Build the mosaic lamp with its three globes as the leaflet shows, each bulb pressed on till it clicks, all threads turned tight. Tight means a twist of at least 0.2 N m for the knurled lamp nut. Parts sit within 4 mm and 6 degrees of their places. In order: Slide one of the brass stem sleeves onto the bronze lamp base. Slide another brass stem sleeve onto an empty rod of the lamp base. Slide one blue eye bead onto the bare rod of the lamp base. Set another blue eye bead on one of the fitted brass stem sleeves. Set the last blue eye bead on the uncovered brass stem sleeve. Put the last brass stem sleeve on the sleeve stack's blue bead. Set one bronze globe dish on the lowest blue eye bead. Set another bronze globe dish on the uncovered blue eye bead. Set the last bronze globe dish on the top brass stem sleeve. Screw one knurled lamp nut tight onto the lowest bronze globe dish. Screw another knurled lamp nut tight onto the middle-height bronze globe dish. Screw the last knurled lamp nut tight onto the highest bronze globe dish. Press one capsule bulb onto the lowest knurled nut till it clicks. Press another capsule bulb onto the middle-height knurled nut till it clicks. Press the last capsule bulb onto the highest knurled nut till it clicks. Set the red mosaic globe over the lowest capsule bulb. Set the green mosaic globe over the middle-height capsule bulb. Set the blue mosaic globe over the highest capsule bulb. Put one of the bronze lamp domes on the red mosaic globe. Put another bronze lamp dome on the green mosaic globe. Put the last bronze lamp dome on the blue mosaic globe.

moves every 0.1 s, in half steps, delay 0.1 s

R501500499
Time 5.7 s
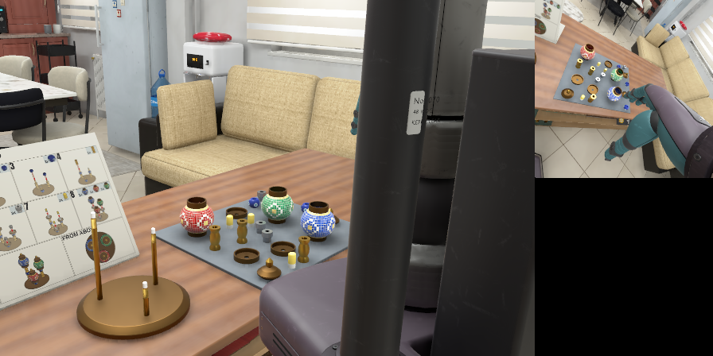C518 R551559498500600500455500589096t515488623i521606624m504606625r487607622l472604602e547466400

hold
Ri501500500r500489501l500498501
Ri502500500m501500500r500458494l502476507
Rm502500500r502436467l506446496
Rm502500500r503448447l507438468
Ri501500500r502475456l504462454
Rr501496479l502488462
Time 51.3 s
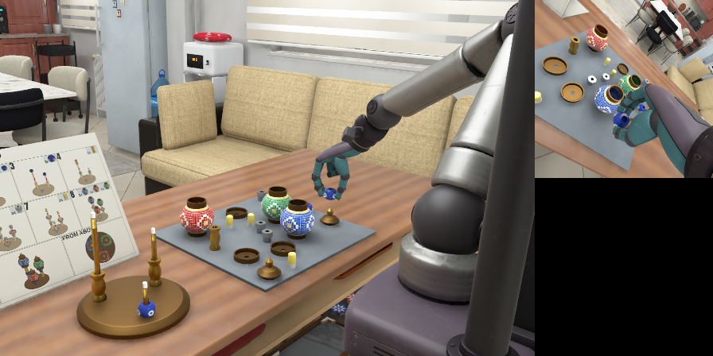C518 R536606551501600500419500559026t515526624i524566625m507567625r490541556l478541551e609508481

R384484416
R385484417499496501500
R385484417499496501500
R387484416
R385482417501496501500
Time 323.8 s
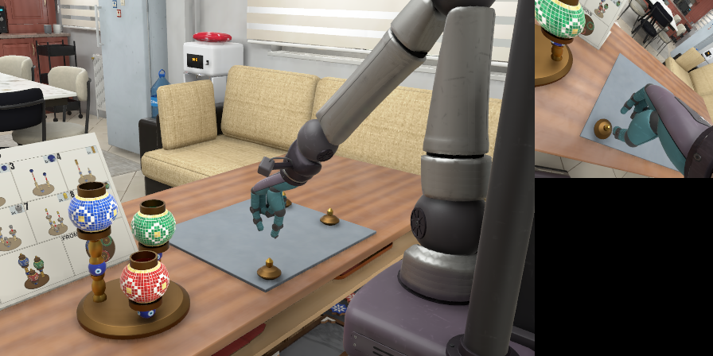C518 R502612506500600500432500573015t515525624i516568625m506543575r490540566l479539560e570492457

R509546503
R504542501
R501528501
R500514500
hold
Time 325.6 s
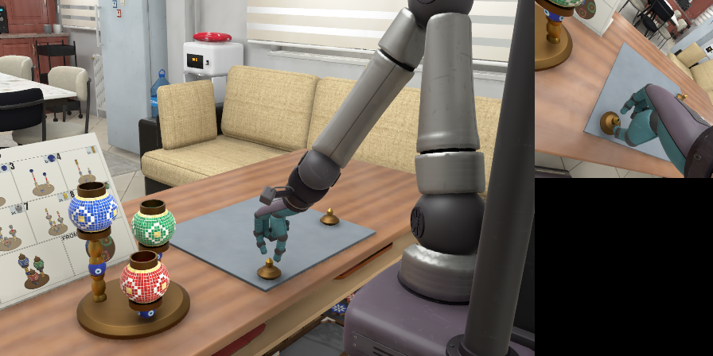C518 R504625507500600500433500575014t515526624i516567625m506543575r490540566l479539560e568497476

R500526500t500505500i500496500
Rt500504500i500496500
Rt500504500i500496500
Rt500499500i500496500
R501500499t500503499i500498499l500500499
Rt500508498i501494498m500500498r500500498l500500498
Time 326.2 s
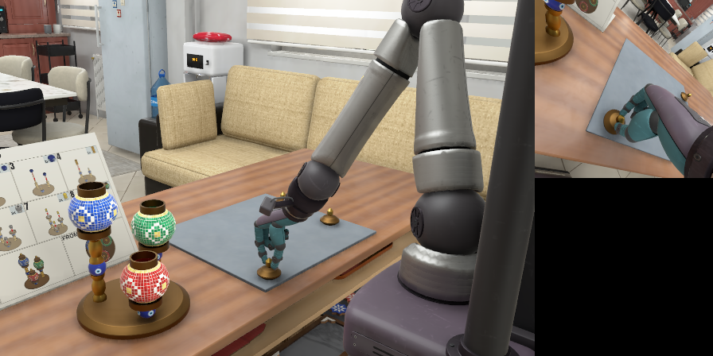C518 R504630507500600500433500575005t515532625i516561626m506543575r490540566l479539560e568502485

R501494499t501513496i502491496m500500497r500500497l501500497
R501484499i502490497
R500460497i501489497m500500497r500500497l501501497
R497434494m500500497r500500497
R488416489500496500500m500500497l501500498
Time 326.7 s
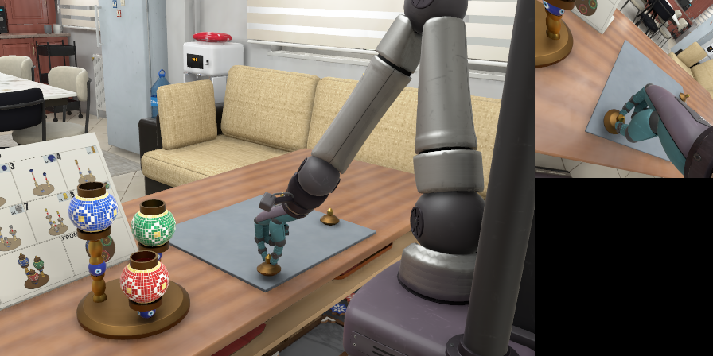C518 R504628507500600500433501575002t515535624i516561625m507544571r490540563l479539557e568500481

R476420479500492500500m500500497r500500497l500500498
R464428471501488501500
R460438467500484503500m500500497r500501497l500500498
R445446456500478503500
R428450439499468501500m500500497r500501498l500501498
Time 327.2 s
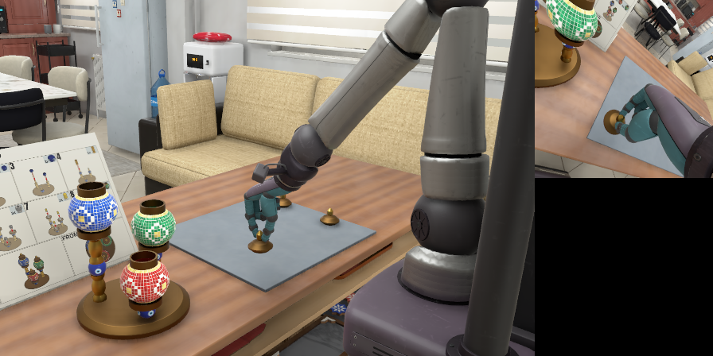C518 R498611502500600500428500570002t515535624i515561625m507544567r490540559l479540553e569492458

R414456428500462500500
R409458424500456500500m500501497r500501499e506506534
R411462422500454500500
R412462424497454500500r499501499l500501499
R412462424497454500500
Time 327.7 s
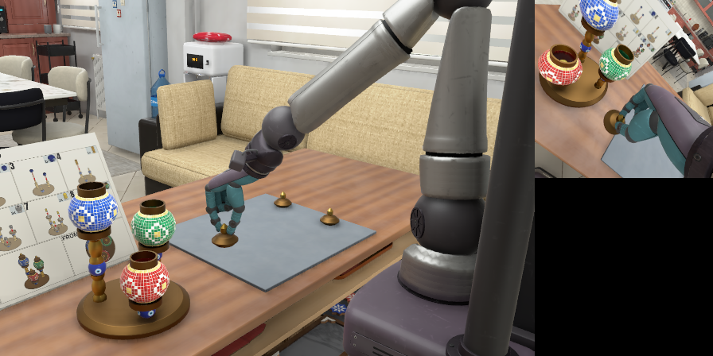C518 R482603489500600501413500550003t515535624i515561625m507545563r490541557l478541552e571493460

R409460424499454501500
R408460422499456501500i502489496r500501499
R407460421499458501500e453534580
R407466421500462500500e439536572
R411474425500468500500e430536558
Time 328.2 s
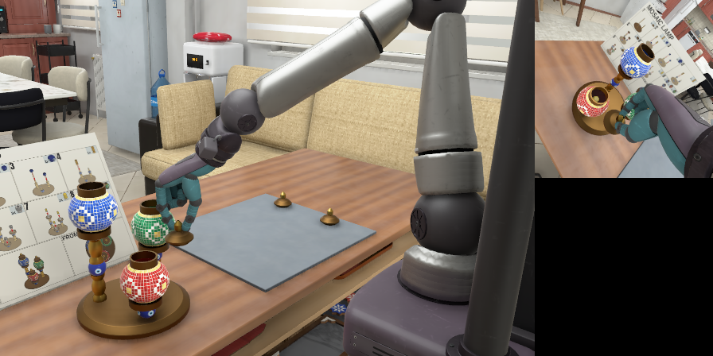C518 R461595471501600500401501517003t515535624i516560625m507545563r490543556l478542551e565497475

R432492440500478500500e436528535
R457510461
R481514479
R494508492500498503500
R500502497
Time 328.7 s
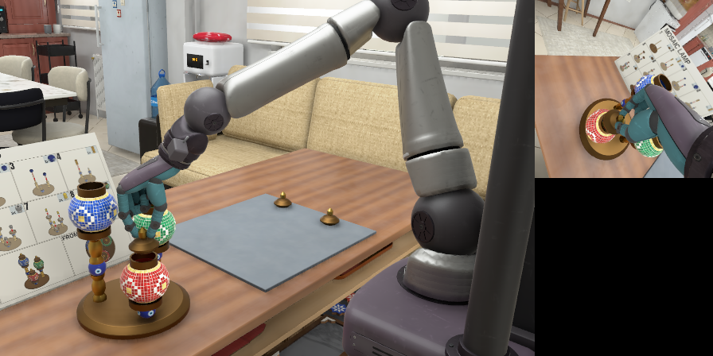C518 R449595462501600500400501504003t515535624i516560625m507545563r490543556l478542551e554503483

hold
hold
R503500503499500501500
R503502503499500504500
R504504504
R506506503499500504500
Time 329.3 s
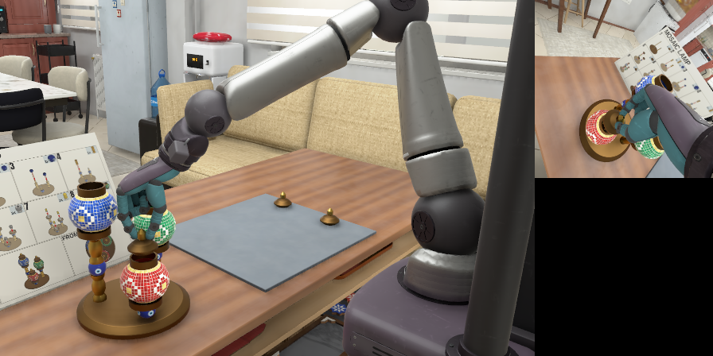C518 R449595462500600500400500504003t515535624i516560625m507545563r490543556l478542551e553503483

R504512501
R503516500500500503500
R503518500
R503516500
R503510500
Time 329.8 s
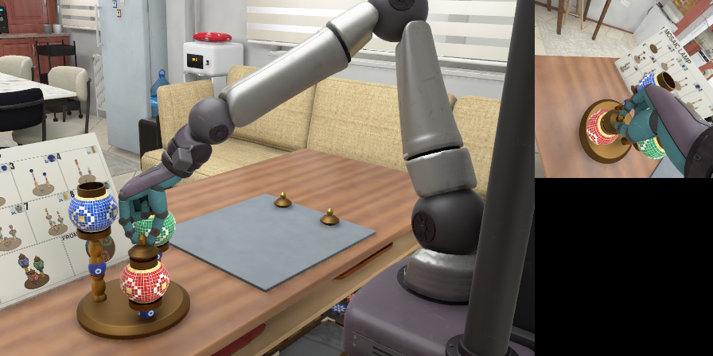C518 R449598462498600499400498504003t515535624i516560625m507545563r490543556l478542551e553502482

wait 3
Rt501508498i501492498
Rt500503499i500497499
Rt500499500i500501500
Rt500497500i500503500
R503488500t500495500i500505500
R503472500t500498500i500501500m500500502r500499502l500499501
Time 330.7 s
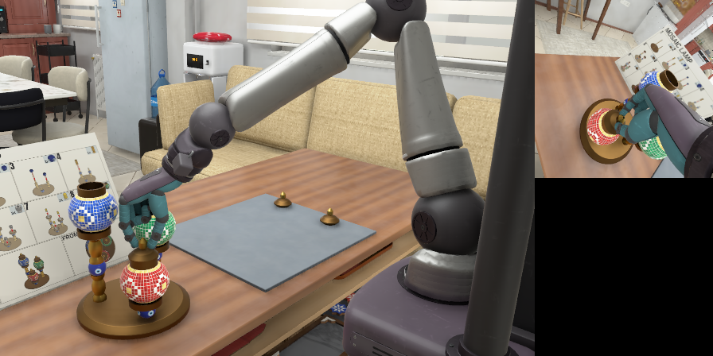C518 R449599462497600500400497504006t515533624i516562625m507545563r490543556l478542551e552502481

R503438503t500494500i500504500r500497503
R506410511m500498507r500498506l501498505e546496513
R518404539500504500500m500499504r500499504l501499504e563498519
R532420570499508499500m499500506r500500503
R546456600499512499500m499500505r500501504l500500502
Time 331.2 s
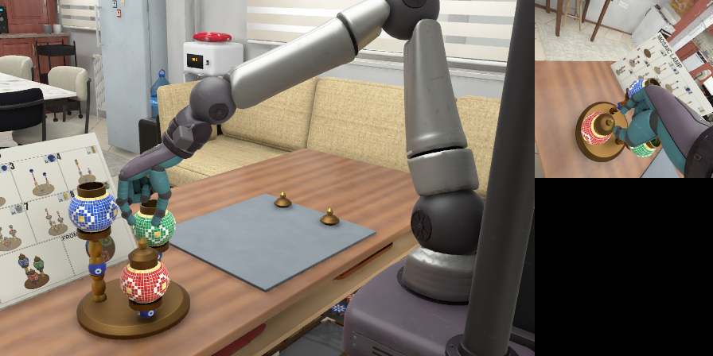C518 R450587464497600500400497505014t515526624i516567625m507543568r490540561l478540555e559501483

R552492616499514499500m500500505
R556518623500516500500i499500500m500500502l500500502
R556530626500518500500m500500502r500500502e550514529
R557534628500520500500l500500502e544516529
R557534628501522499500r500499501e542516529
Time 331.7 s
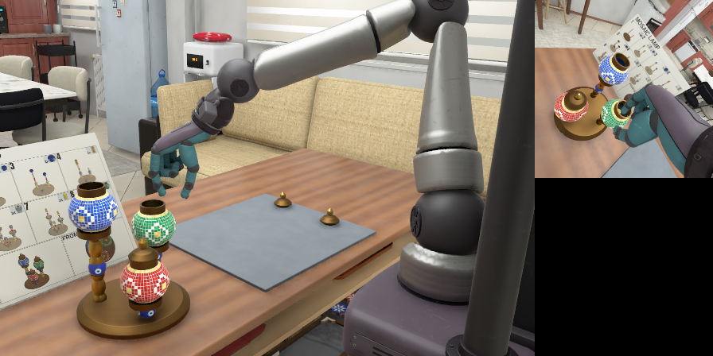C518 R459585487497600499401498515015t515526624i515568625m506543573r490541565l478540557e572503488

R557534628501524499500l501500501
R557534628501524499500l501500501
R557534628500526500500
R557534628500526500500
R556534626500526500500
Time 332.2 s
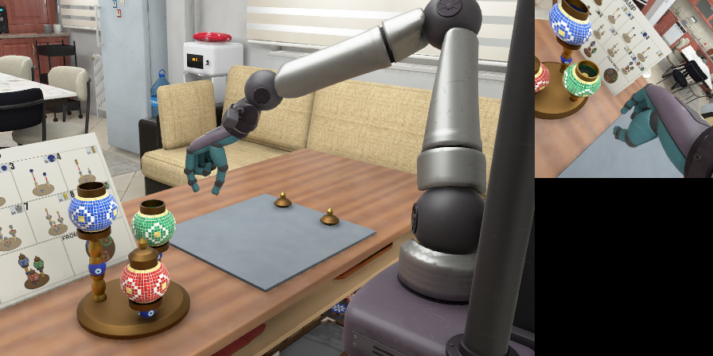C518 R470591511498600500404498529015t515526624i515568625m506543574r490540566l479540559e579507494

R556534626501526499500e517524528
R556534626501528499500e515526531
R556534626501528499500
R556534626501528499500
R556534626501526499500
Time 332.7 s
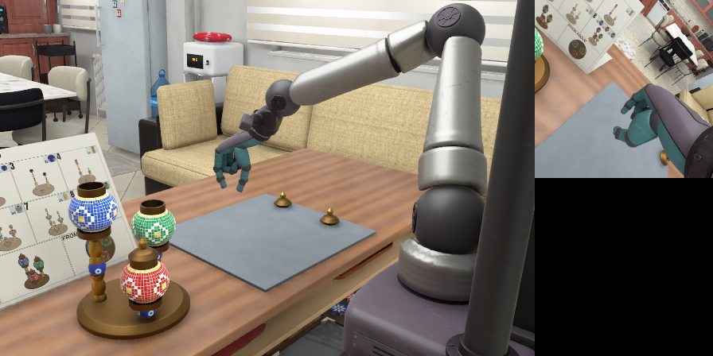C518 R481599538498600500412499547015t515526624i515568625m506543574r490540566l479540559e583512500

R556534626501526499500
R556534626500526500500
R556534626500526500500e506548545
R556534626500524500500
R557536628501522499500
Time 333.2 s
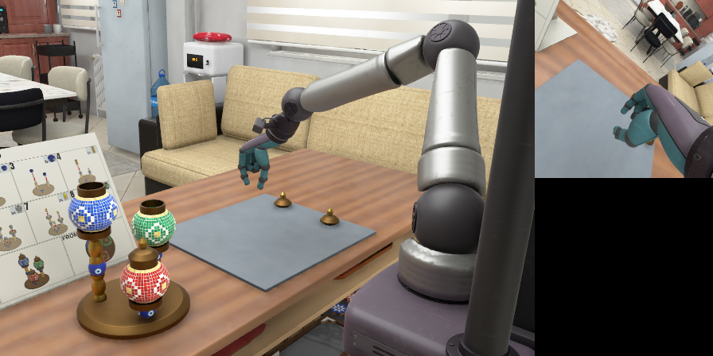C518 R493607567499600499423500564015t515526624i515568625m506543574r490540566l479540559e584519507

R556534626501522499500
R556534626501520499500
R555534625501518499500e497574547
R553538621501516499500e495582548
R549540611500514500500
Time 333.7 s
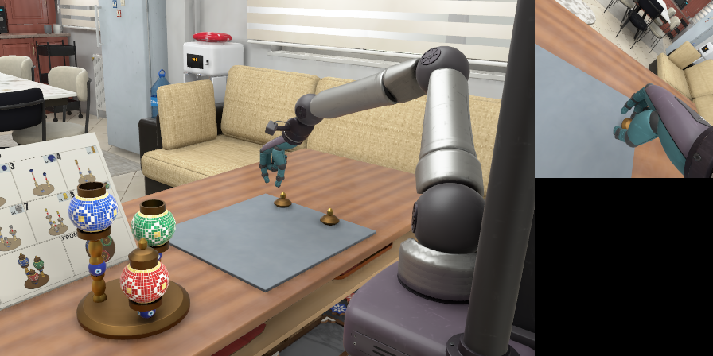C518 R504614594500600499434500575015t515526624i515568625m506543574r490540566l479540559e585532517

R537540583501510501500
R525538552
R512524525
R504512510501502499500
R501502501
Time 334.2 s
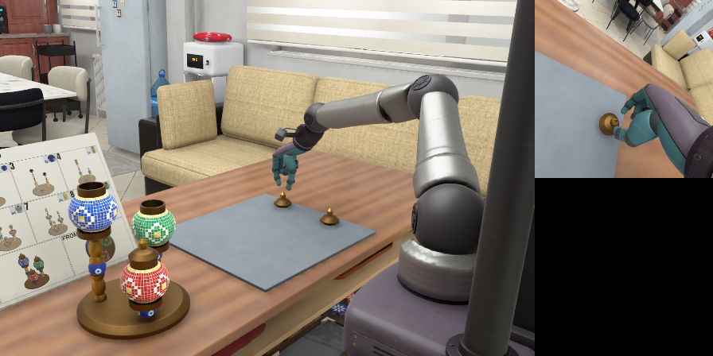C518 R512622611499600499439500579015t515526624i515568625m506543574r490540566l479540559e584545524

hold
hold
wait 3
R499496496
hold
hold
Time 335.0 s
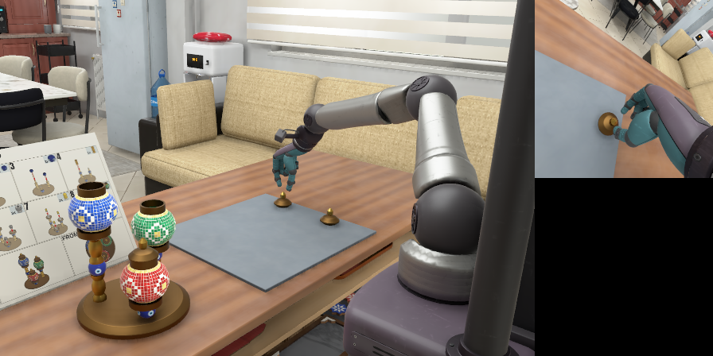C518 R512623611500600499439501580015t515526624i515568625m506543574r490540566l479540559e583546524

R500498497
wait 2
R500514497501500501500
R500530497t500504500i500495500
R501540496
R500538497t500504500i500495500
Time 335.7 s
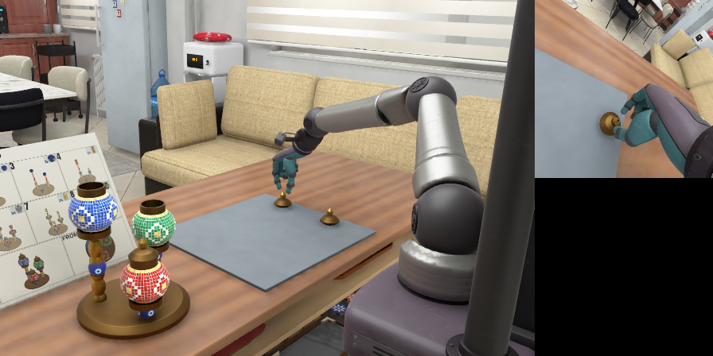C518 R511625611500600500439500579014t515526624i515568625m506543574r490540566l479540559e583546525

R500526497t500504500i501495500
Ri501495500
Rt500503500i501495500
Rt500504500i500499500
R500498497t500501500i500497499
Rt501505499i501493498m500500499r500500499l500500499
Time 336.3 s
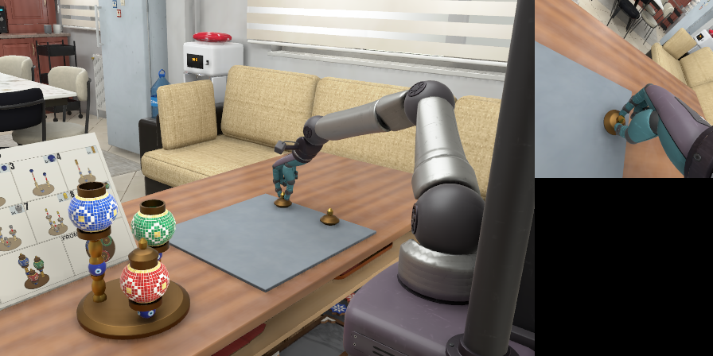C518 R511630611500600500439500579005t515532624i516560626m506543574r490540566l479540559e583548525

R500492497t501509497i502489496m500500497r500500497l500500497
R500480497t501511496i502488496
R496456487500498500500t501512496i502488496m500500497r500500497
R487430471m500500497r500500497l501501498
R474418447501494499500m500500497l501501498e507440473
R458420420501492499500t501511497m500500497r500500497l501501498
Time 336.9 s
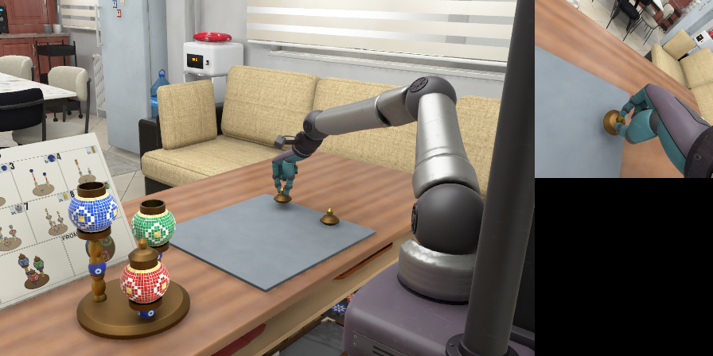C518 R511625609500600500439500579003t515533624i517559625m506543571r490540562l479540556e583545524

R449434401500488500500m500500497r500500497l500500498
R441446388500486500500
R441454382500484500500m500500497r500501497l500500498
R440456381500482500500
R440458381500480500500m500500497l500501498e494448461
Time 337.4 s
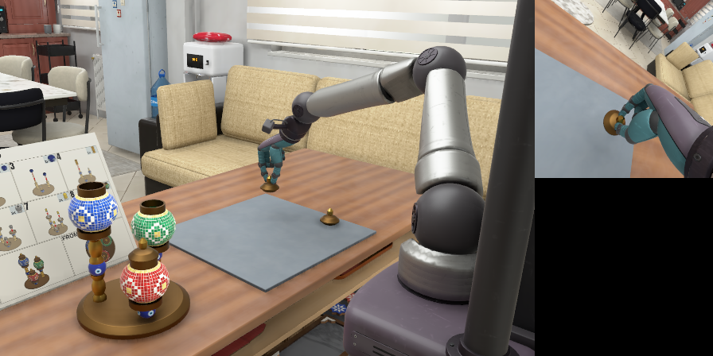C518 R500611590500600501433499574003t515533624i517558625m506544566r490540558l479541553e583529515

R438458382499480501500
R438458382497478500500m500501498r500501499
R438456382497478500500
R440458381500478500500
R438458379500476500500t502512497r499502499e487466468
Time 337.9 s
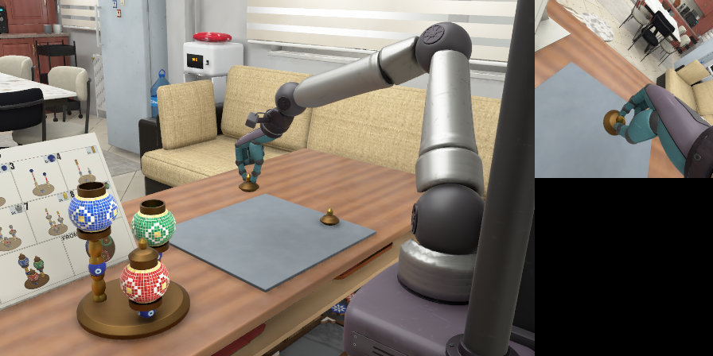C518 R489604568500600500424500565004t515533624i517558625m506544563r490541556l478541551e581519507

R440458381500476500500e487470471
R440458381500476500500e485474475
R438458382500478500500
R440458381500478500500
R441458382499478499500
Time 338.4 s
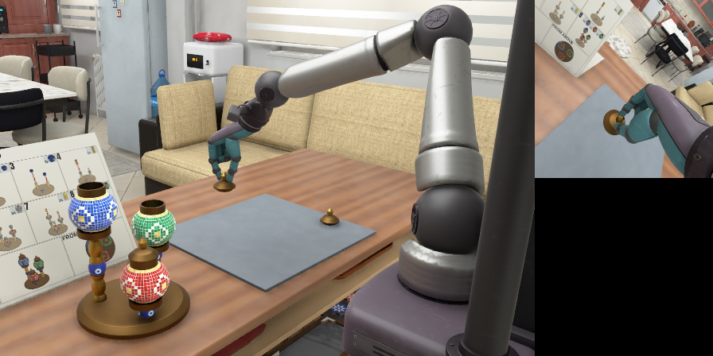C518 R475594541500600501413499550004t516533624i517559625m506545563r490543556l478542551e578511500

R441458382499478499500
R438458382499478501500e471486478
R438458382499480501500e469488481
R438456382499482501500e464488479
R441456382500482500500e461486477
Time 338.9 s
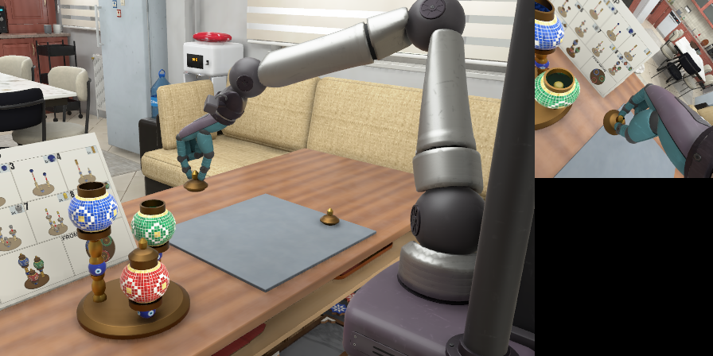C518 R463587520500600500407500537004t516533624i517559625m506545563r490543556l478542551e572507494

R443462384500484500500e457488475
R443468386500486500500e451490475
R453484405500490500500e454494481
R466502434
R484514462
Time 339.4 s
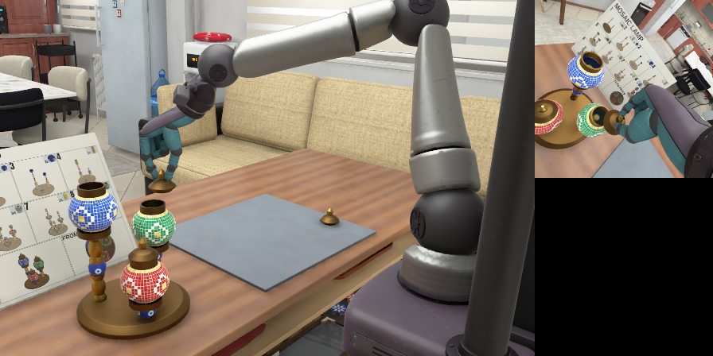C518 R451579496500600500403500526004t516533624i517559625m506545563r490543556l478542551e563504489

hold
R500506494
hold
hold
hold
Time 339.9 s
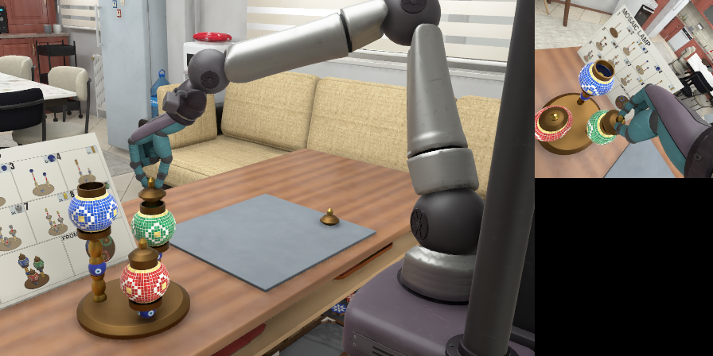C518 R447581489500600500403500524004t516533624i517559625m506545563r490543556l478542551e560504488

hold
hold
R506498503
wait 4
R499504501499500501500
R497508503
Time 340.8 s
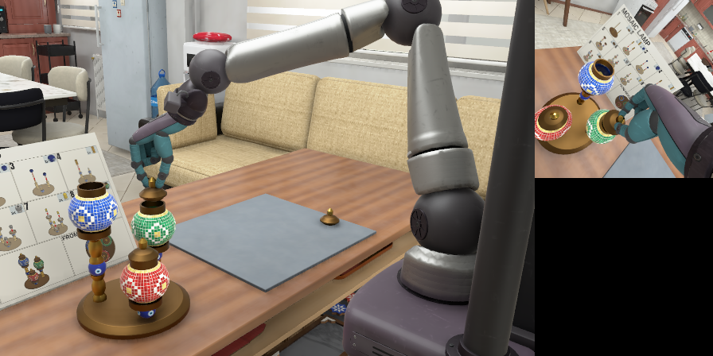C518 R448581489500600500403500524004t516533624i517559625m506545563r490543556l478542551e560504488

R499514504500500503500
R500518503
R501520501
R503518500
R503512500
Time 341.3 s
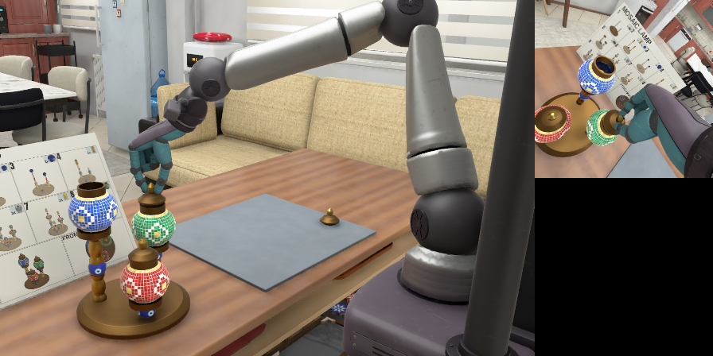C518 R447585490499600500403499524004t516533624i517559625m506545563r490543556l478542551e559505489

R503506500
Ri501489496
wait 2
Rt501506498i501495498
R503500500500498500500t501500500i501500500
Rt500498500i500502500
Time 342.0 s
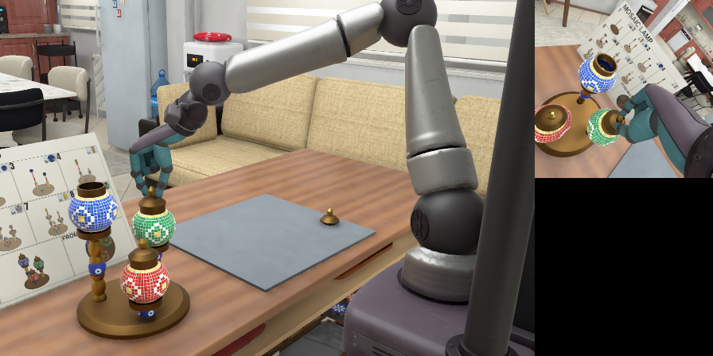C518 R447586490499600500403499524004t516533624i516559625m506545563r490543556l478542551e559505489

R503498500t500496500i500504500
R501488499t500493500i499507500m500500502r500499502l500499501
R504476501500502500500t500495500i499507500m500497504r501496503l501497503
R519462515i499504500m500499509r500499505l501498505
R537456533500504500500t499500500i499501500m500499507r500499504
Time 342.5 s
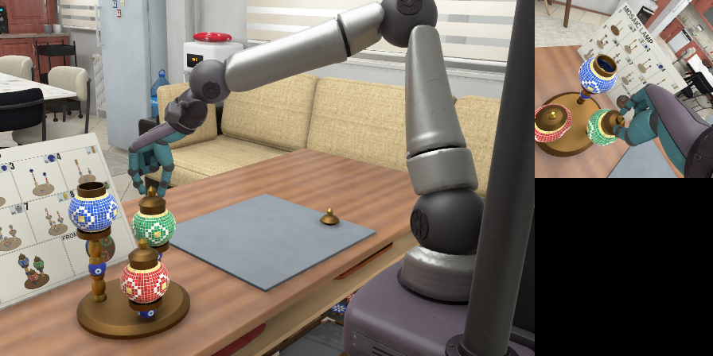C518 R447585490499600500403499524014t516526624i516566625m506544565r490541557l478540552e559505489

R563476558500506500500m500500503r500501505l500500502e562496505
R582504576500508500500m500500502r500499505l500500502
R595528589500512500500m500500502
R599538593500514500500t500499500i500501500r500500502
R602542593499518499500m500501502r500500501l500500502
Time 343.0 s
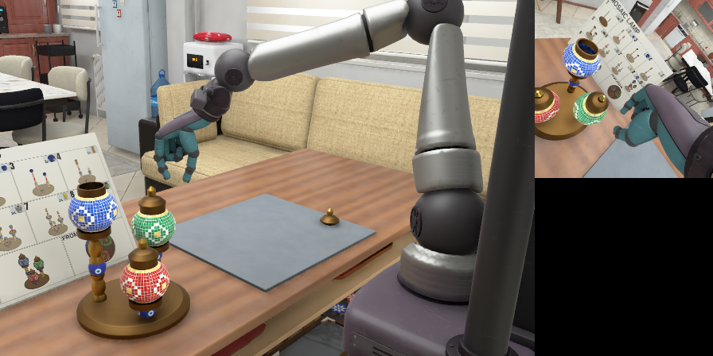C518 R459582502499600500404499528014t515526624i515568626m506542572r490540565l478539557e571504489

R602544593499518499500e565508507
R601544594500520500500e562510507
R601544594500520500500l501500501
R601542594500522500500
R602542593500522500500
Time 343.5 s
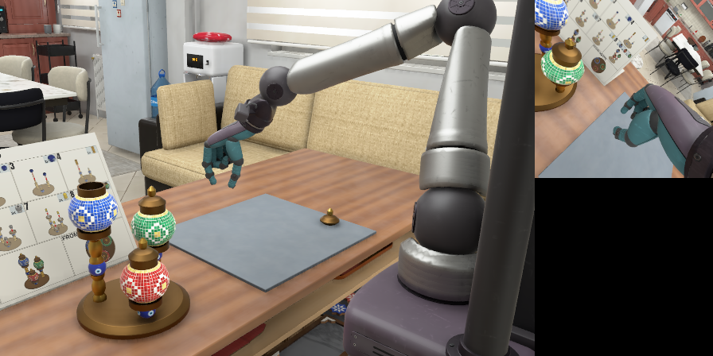C518 R477590520499600500408499539016t515525624i515569626m507543574r490540566l478539559e585505490

R602544593500522500500
R602544593501524499500e545518510
R601544594501524499500e543522513
R601542594500524500500
R601542594500522500500
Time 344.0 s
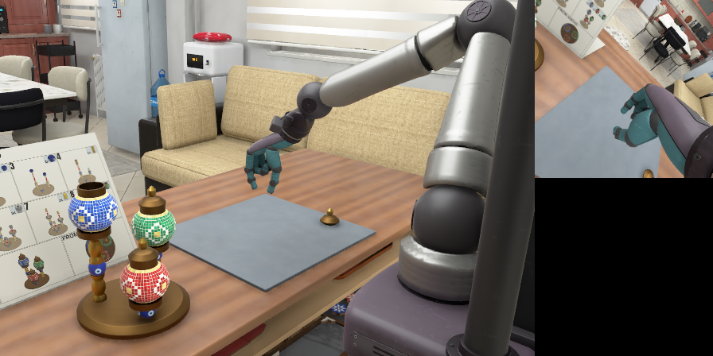C518 R500600542499600500417499555016t515525624i515569626m507543574r490540566l479539559e595509492

R599542593500522500500
R601544592501520499500
R599544593501520499500
R601544592501518499500
R599544593500516500500e549554530
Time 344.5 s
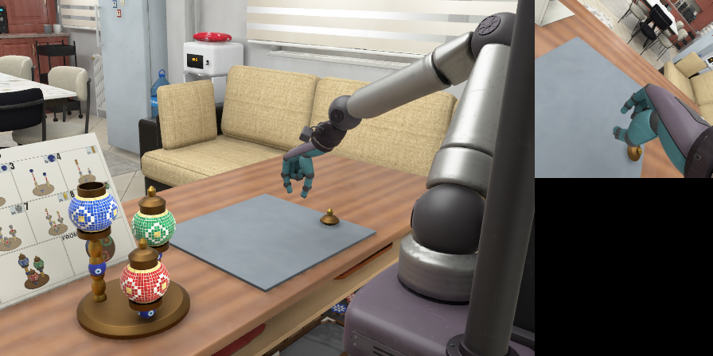C518 R519609560499600500425499566016t515525624i515569626m507543574r490540566l479539559e603515496

R596546590500514500500e552562533
R592548583500512500500e546564533
R569546561501508499500e532552528
R545540537501506499500e517536519
R520526517
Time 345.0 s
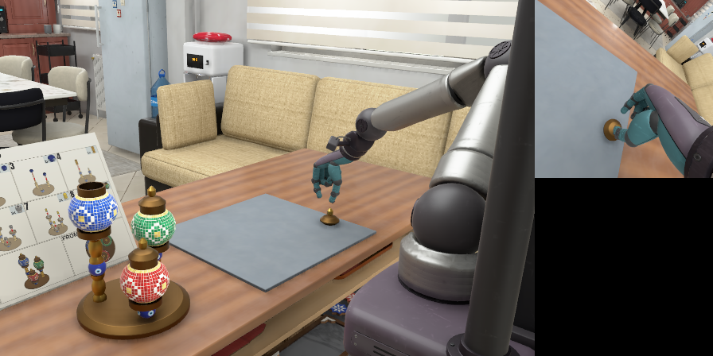C518 R540619580499600499433500574016t515525624i515569626m507543574r490540566l479539559e613527503

hold
hold
hold
hold
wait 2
R499498496
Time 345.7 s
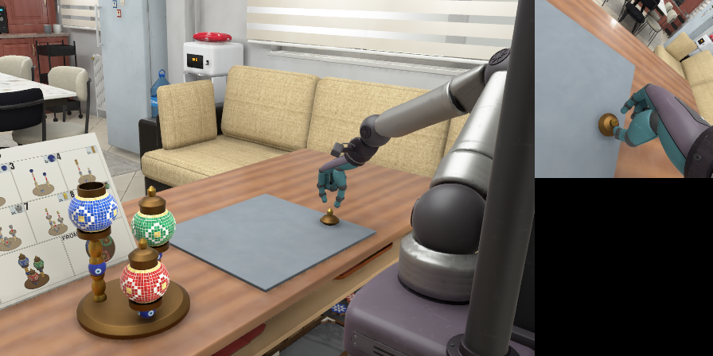C518 R542623582500600500434500575016t515525624i515569626m507543574r490540566l479539559e613530504

hold
hold
hold
R500514497
R503530497t500505500i500495500
R503540497
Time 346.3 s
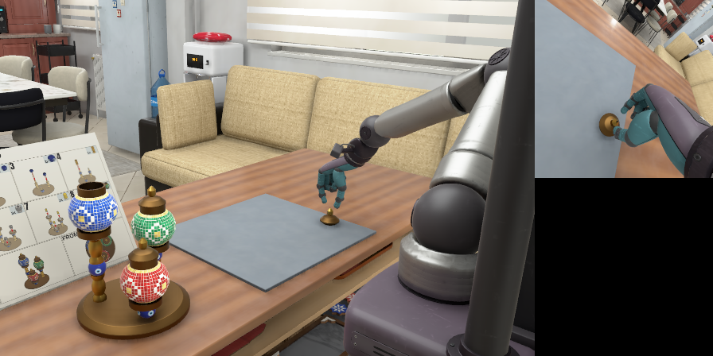C518 R542624582500600500434500575016t515526624i515569626m507543574r490540566l479539559e613529504

R503538497t500505500i500494500
R500524497t500504500i500494500
R500512497t500504500i500494500
Rt500504500i501494500
R500500497t500500499i500498500
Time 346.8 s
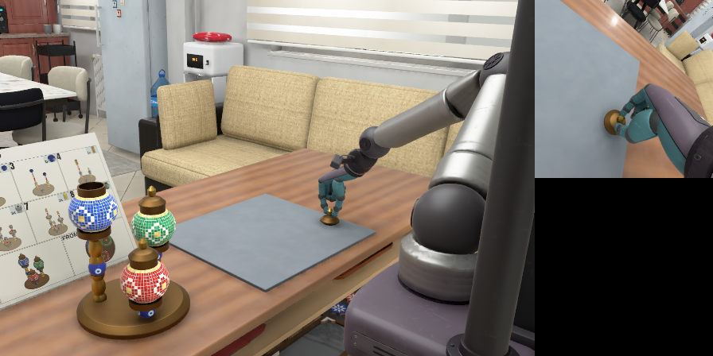C518 R542630582500600500434500575005t515532625i515561626m507543574r490540566l479539559e612532507

Rt500504499i501494498
Rt501509497i502490496m500500497r500500497l500500498
Rt501512497i502488496
R500496497m500500497r500500497l501500497
R501484499m500500497r500500497l501501497
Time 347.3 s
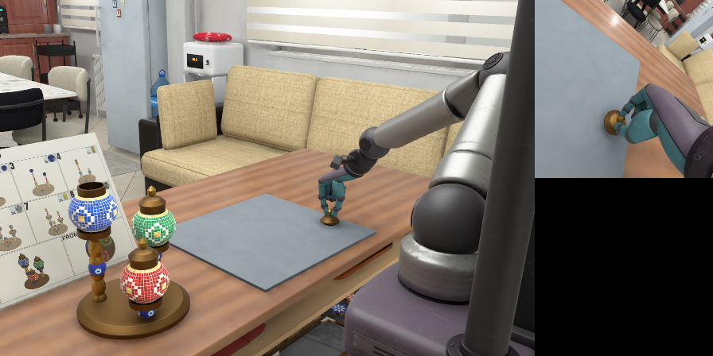C518 R542630582500600500434500575004t515533624i516559625m507544572r490540564l479539558e612532507

R497468497m500500497r500500497
R484440485500498500500m500500497r500500497l500500498
R465416467m500500497r500500497l500500498
R442412444500494500500e478442462
R424420426500490500500m500500497r500501497l500501498e468440464
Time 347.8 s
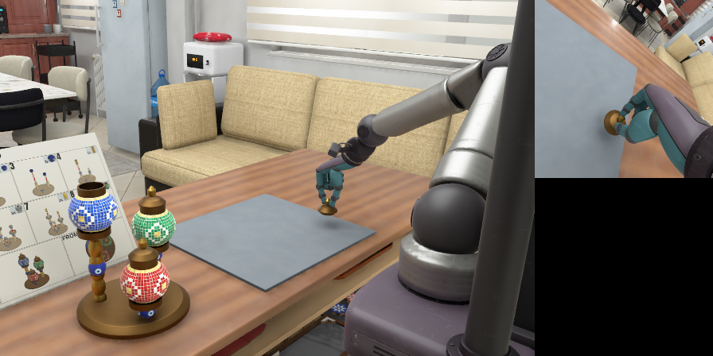C518 R539620579499600500433500575003t515533624i516559626m507544567r490540559l479540554e612527503

R409434415500486500500e461444465
R404442410499486499500m500500497l500501498e456446468
R401446407499484499500e454452470
R401448407500484500500t502511497m500501498r499501499l500501499e457458472
R402448408500482500500e459462474
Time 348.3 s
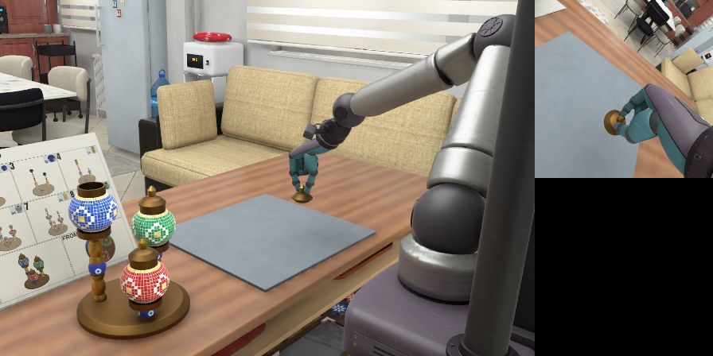C518 R520607562500600500427500568003t515533624i516559626m507544563r490541557l478541551e604515496

R402448408500480500500e460468478
R401446407500478500500r500502499e460472481
R402448406500478500500e460476484
R404448407500478500500
R402448408499478501500
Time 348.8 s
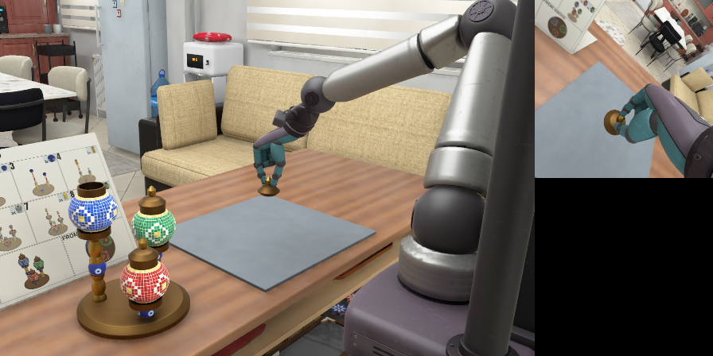C518 R499597543501600500417500556004t516533624i516559626m507545563r490543556l478542551e595508491

R402446408499478501500
R402446408499478501500
R404448407500478500500e453492502
R404448407500478500500
R402446408500478500500
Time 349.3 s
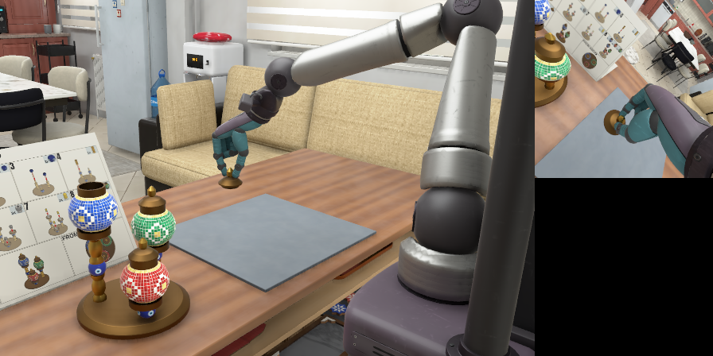C518 R481587526500600500410500544004t516533624i516559626m507545563r490543556l478542551e586505489

R402446408499478501500
R402446408499478501500
R404448407499478501500e432506510
R404446407500480500500e428508508
R404448407501480501500e422510508
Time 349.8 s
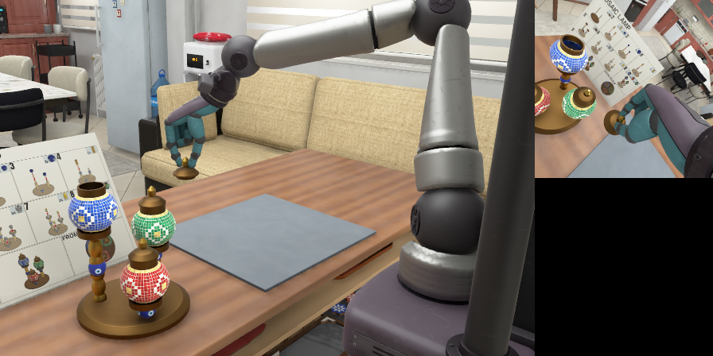C518 R458575505500600500404500528004t516533624i516559626m507545563r490543556l478542551e573504490

R404446410501482501500e418512504
R404448410499482501500
R404448410499484501500
R405452408499486501500
R408472411501488501500
